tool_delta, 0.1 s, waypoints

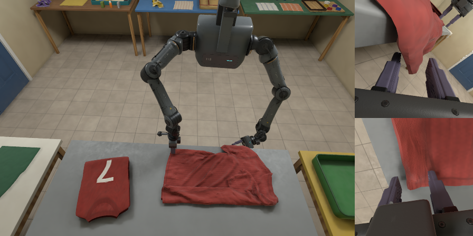R -32 1128 688, -1 100 -5, -6 -5 -100, 46. L 407 1208 742, -93 9 -37, -36 -50 79, 42. Base. Camera 1937, 0 76 65, 100 0 0

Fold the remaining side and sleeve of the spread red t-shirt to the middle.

R500500500501500500500 L500500500500500502479 B500500500
